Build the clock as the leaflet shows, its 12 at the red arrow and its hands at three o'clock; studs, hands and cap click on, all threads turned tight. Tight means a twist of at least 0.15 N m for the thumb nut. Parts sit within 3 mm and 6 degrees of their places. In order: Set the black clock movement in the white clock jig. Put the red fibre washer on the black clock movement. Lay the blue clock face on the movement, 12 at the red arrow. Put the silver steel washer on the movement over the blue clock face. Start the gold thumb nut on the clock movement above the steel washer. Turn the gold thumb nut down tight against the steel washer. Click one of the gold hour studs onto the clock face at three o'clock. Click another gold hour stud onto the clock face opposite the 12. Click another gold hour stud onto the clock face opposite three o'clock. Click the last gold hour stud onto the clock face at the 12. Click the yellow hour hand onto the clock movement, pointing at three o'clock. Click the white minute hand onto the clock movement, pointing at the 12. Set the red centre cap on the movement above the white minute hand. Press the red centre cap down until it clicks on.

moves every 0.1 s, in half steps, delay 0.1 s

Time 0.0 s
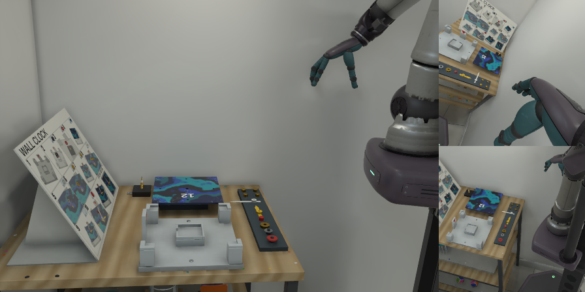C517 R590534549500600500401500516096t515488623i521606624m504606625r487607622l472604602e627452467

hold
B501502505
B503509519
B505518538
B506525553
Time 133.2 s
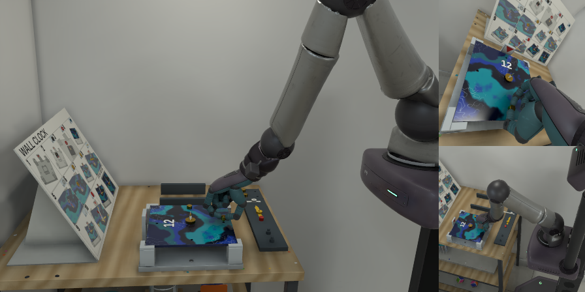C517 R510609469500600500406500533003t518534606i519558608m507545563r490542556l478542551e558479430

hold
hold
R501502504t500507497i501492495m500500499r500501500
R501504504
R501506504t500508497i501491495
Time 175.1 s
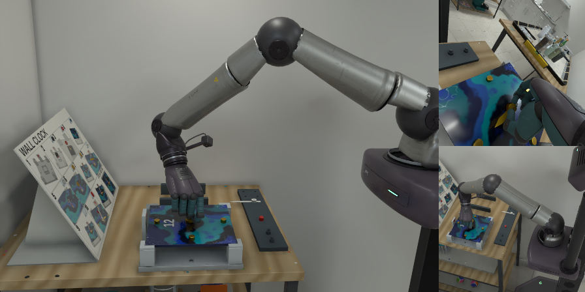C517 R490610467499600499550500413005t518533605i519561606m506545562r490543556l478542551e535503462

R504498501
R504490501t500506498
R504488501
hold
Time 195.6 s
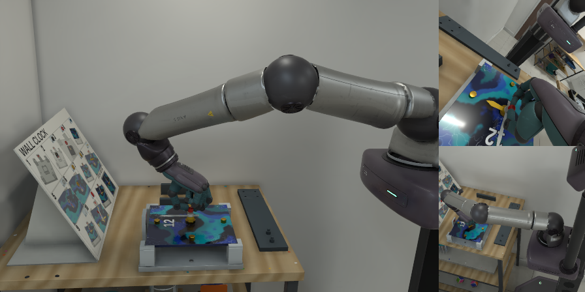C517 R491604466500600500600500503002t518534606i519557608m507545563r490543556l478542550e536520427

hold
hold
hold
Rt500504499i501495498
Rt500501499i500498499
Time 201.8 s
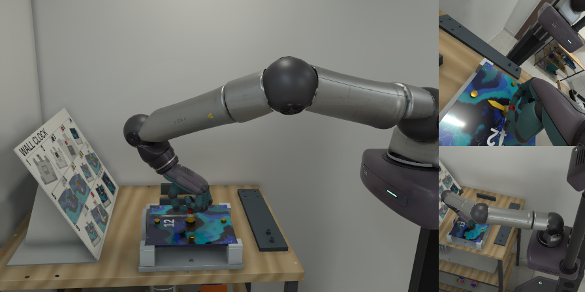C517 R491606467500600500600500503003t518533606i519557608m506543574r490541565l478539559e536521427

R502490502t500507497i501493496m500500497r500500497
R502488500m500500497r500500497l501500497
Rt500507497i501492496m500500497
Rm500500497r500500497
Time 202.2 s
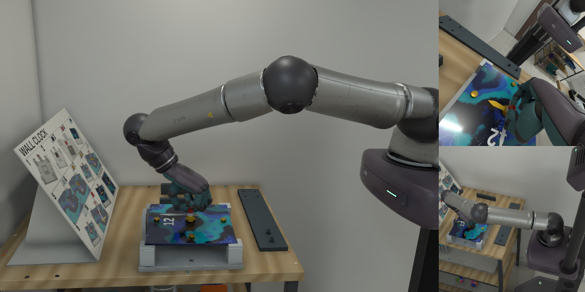C517 R491605467500600500600500503001t518534606i518557608m506543570r491540561l479539556e536520427

R502496502i502491495m500500497r499500497l500500498
Rm500500497l500500498
hold
Rm500500497r500501498l500501499
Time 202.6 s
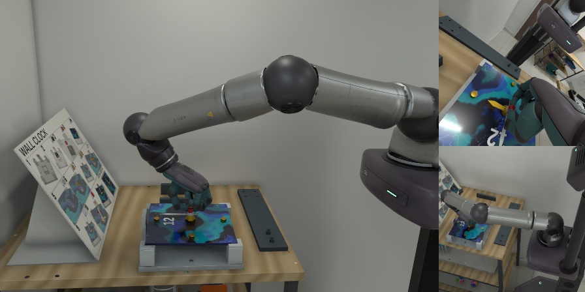C517 R491605467500600500600500503001t518534606i519557608m506543566r490540558l479539553e536520427

Ri501492495m500501498
R502500502t500503499i500496498m500500499r500500499
R502506500t500499500i500501500m500500502r500499501l500499501
R502508500t500497500i500503500
Rt500495500i500505500
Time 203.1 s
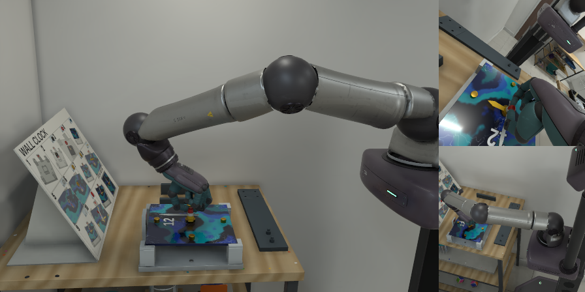C517 R490605467500600500600500503002t517533607i518557609m507544564r490540557l479540552e536520427

R502492502t499487499i499515499m500500503r500500502l501500502
R502476502t497487500i498516499m500500505
R510442500t499491500m500500506r500501504l500501504
R521406493m500500505r500500504l500500503
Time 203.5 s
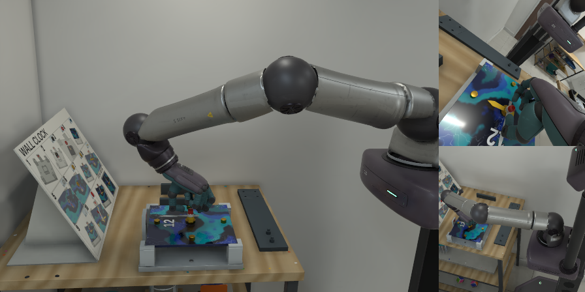C517 R490604467500600500600500503020t516522606i518571608m506543568r490540560l479539554e536520427

R548390479m500500504r500499503l500500504
R578396468r500500502
R604412456r500500502
R615422451l500500501
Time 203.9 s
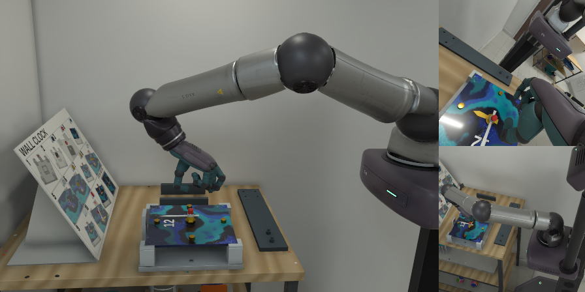C517 R496589464500600500600500503026t516519607i516576608m506543574r490539564l479539558e542508422

R595444462r500500502
R560466479
hold
hold
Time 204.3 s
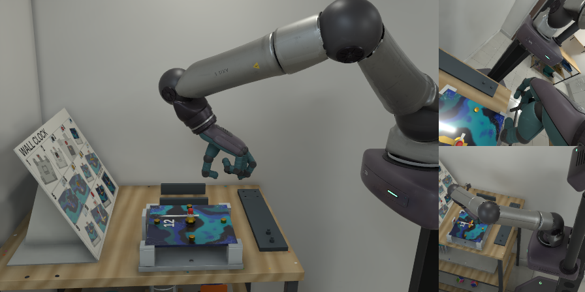C517 R512579457499600500600501503026t516519607i516576608m506543574r490540566l478539559e555496412

hold
hold
hold
hold
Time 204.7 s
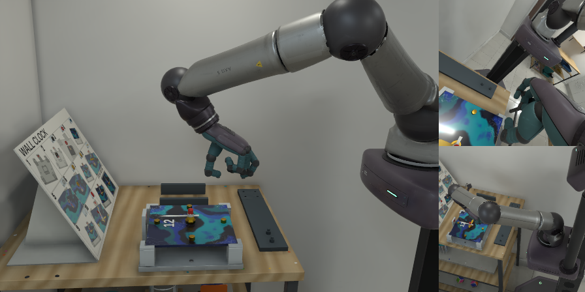C517 R513578457500600500600500503026t516519607i516576608m506543574r490540566l478539559e556495412

hold
hold
hold
hold
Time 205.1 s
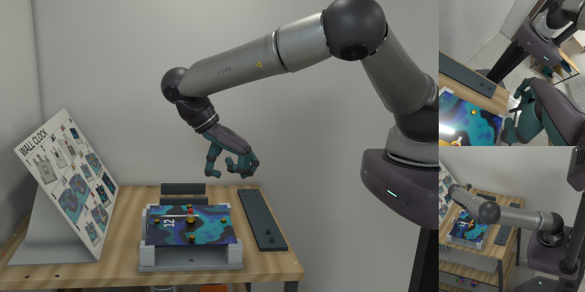C517 R513578457500600500600500503026t516519607i516576608m506543574r490540566l478539559e556495412

hold
hold
hold
hold
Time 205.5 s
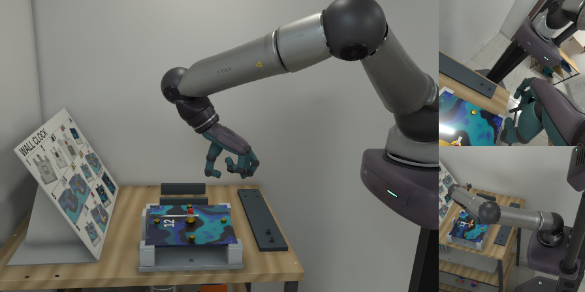C517 R513578457500600500600500503026t516519607i516576608m506543574r490540566l478539559e556495412

done
